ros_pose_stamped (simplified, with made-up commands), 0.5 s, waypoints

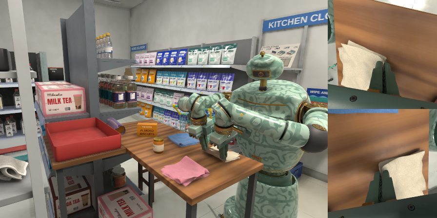R 567 -29 32, -27 6 -96, -96 0 27, 4. L 569 74 32, -27 -14 -95, 96 -1 -27, 3. Base. Camera 1204 544 374, -57 -80 -20, -82 58 2
right_pose: {position: {x: 0.5670, y: -0.0288, z: 0.0318}, orientation: {x: 0.699, y: -0.702, z: -0.119, w: 0.073}}
right_gripper: {position: 0.0035}
left_pose: {position: {x: 0.5686, y: 0.0735, z: 0.0323}, orientation: {x: -0.695, y: -0.703, z: 0.144, w: 0.048}}
left_gripper: {position: 0.0030}
base: {forward: 0.0000, left: 0.0000, turn_left: 0.000}

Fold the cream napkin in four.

right_pose: {position: {x: 0.5934, y: -0.0288, z: 0.0237}, orientation: {x: 0.688, y: -0.688, z: -0.179, w: 0.142}}
right_gripper: {position: 0.0006}
left_pose: {position: {x: 0.5958, y: 0.0747, z: 0.0241}, orientation: {x: -0.676, y: -0.700, z: 0.202, w: 0.110}}
left_gripper: {position: 0.0000}
base: {forward: 0.0000, left: 0.0002, turn_left: 0.000}
